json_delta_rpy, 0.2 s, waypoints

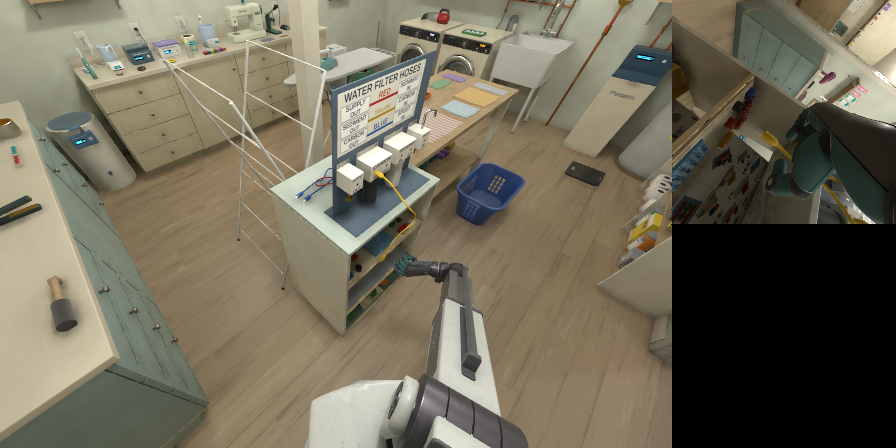R 657 -93 751, 81 57 -13, -57 82 2, 15, tips 17 24 104, 17 72 105, 6 36 87, -8 32 78, -18 32 70. Base. Head 0 49. Camera 32 170 1682, 66 0 -75, 0 -100 0

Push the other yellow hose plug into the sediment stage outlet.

{"arm": {"position": {"x": 2.4, "y": 25.2, "z": -6.3}, "rotation": {"roll": 5.0, "pitch": 1.5, "yaw": 0.1}, "grip": 0.17, "thumb": {"thumb_x": -0.1, "thumb_y": -0.2, "thumb_z": 0.0}, "index": {"index_x": -0.1, "index_y": -0.1, "index_z": -0.1}, "middle": {"middle_x": -0.3, "middle_y": -0.1, "middle_z": 0.3}, "ring": {"ring_x": 0.0, "ring_y": -0.1, "ring_z": -0.5}, "little": {"little_x": 0.4, "little_y": 0.3, "little_z": -0.2}}, "base": {"forward": 0.1, "left": 0.0, "turn_left": 0.0}, "head": {"pan": 0.0, "tilt": -0.1}}
